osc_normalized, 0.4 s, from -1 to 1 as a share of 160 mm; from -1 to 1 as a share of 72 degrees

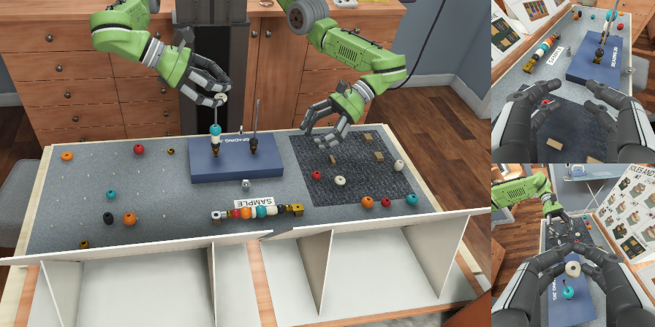R 537 -37 259, 16 86 -47, 98 -19 0, 0, tips 18 -7 146, 18 6 146, -18 19 147, -18 -20 146. L 536 201 105, 27 -77 -58, -94 -33 0, 35, tips 18 26 147, 18 -25 146, -18 -25 146, -18 25 146. Base. Camera 1249 -132 757, -69 16 -71, 16 99 6

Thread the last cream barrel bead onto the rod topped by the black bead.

[-0.075, 0.050, -0.022, 0.000, 0.000, 0.000, 1.00, 0.000, 0.000, 0.000, 0.000, 0.000, 0.000, 0.000, 0.000, 0.000, 0.000, 0.000, 0.000, 0.141, 0.544, 0.013, 0.091, 0.039, 0.102, 0.44, 0.000, 0.000, 0.000, 0.000, 0.000, 0.000, 0.000, 0.000, 0.000, 0.000, 0.000, 0.000, 0.000, 0.000, 0.000]
